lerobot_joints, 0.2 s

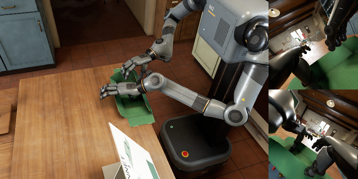R joints 9 48 -57 123 -33 -48 86, 489 -53 68, 46 24 -85, 85 14 50, 70, tips 17 4 124, 28 90 125, 6 90 124, -16 90 121. L joints 14 26 -46 102 -18 -45 62, 590 31 33, 39 -20 -90, -90 14 -42, 96, tips 17 37 106, 32 -129 106, 6 -131 108, -20 -130 104. Torso joints 652. Base. Camera 733 749 799, -22 -68 -70, -96 27 3
{"right_j1.pos": 9.2, "right_j2.pos": 48.4, "right_j3.pos": -57.2, "right_j4.pos": 123.1, "right_j5.pos": -32.6, "right_j6.pos": -48.0, "right_j7.pos": 85.5, "right_grip.pos": 72, "right_thumb_x.pos": 17.1, "right_thumb_y.pos": 3.9, "right_thumb_z.pos": 123.7, "right_index_x.pos": 27.5, "right_index_y.pos": 90.0, "right_index_z.pos": 124.8, "right_middle_x.pos": 5.6, "right_middle_y.pos": 90.0, "right_middle_z.pos": 124.5, "right_ring_x.pos": -16.5, "right_ring_y.pos": 90.3, "right_ring_z.pos": 120.7, "left_j1.pos": 14.1, "left_j2.pos": 25.9, "left_j3.pos": -45.8, "left_j4.pos": 102.1, "left_j5.pos": -17.7, "left_j6.pos": -44.6, "left_j7.pos": 61.9, "left_grip.pos": 100, "left_thumb_x.pos": 16.9, "left_thumb_y.pos": 37.1, "left_thumb_z.pos": 106.0, "left_index_x.pos": 31.8, "left_index_y.pos": -129.5, "left_index_z.pos": 106.2, "left_middle_x.pos": 5.6, "left_middle_y.pos": -131.0, "left_middle_z.pos": 107.7, "left_ring_x.pos": -20.5, "left_ring_y.pos": -130.3, "left_ring_z.pos": 103.8, "t1.pos": 652.1, "forward.pos": 0.0, "left.pos": 0.0, "turn_left.pos": 0.0}

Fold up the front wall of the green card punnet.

{"right_j1.pos": 11.1, "right_j2.pos": 47.9, "right_j3.pos": -57.1, "right_j4.pos": 121.4, "right_j5.pos": -28.2, "right_j6.pos": -47.7, "right_j7.pos": 84.5, "right_grip.pos": 68, "right_thumb_x.pos": 16.9, "right_thumb_y.pos": 8.3, "right_thumb_z.pos": 124.1, "right_index_x.pos": 27.3, "right_index_y.pos": 89.9, "right_index_z.pos": 124.8, "right_middle_x.pos": 5.6, "right_middle_y.pos": 90.1, "right_middle_z.pos": 124.5, "right_ring_x.pos": -16.4, "right_ring_y.pos": 90.3, "right_ring_z.pos": 120.7, "left_j1.pos": 12.4, "left_j2.pos": 24.9, "left_j3.pos": -45.2, "left_j4.pos": 99.7, "left_j5.pos": -22.4, "left_j6.pos": -41.1, "left_j7.pos": 64.0, "left_grip.pos": 100, "left_thumb_x.pos": 15.0, "left_thumb_y.pos": 35.2, "left_thumb_z.pos": 108.0, "left_index_x.pos": 31.5, "left_index_y.pos": -129.4, "left_index_z.pos": 105.6, "left_middle_x.pos": 5.6, "left_middle_y.pos": -130.3, "left_middle_z.pos": 108.1, "left_ring_x.pos": -20.8, "left_ring_y.pos": -130.5, "left_ring_z.pos": 104.4, "t1.pos": 651.4, "forward.pos": -0.1, "left.pos": 0.0, "turn_left.pos": 0.0}
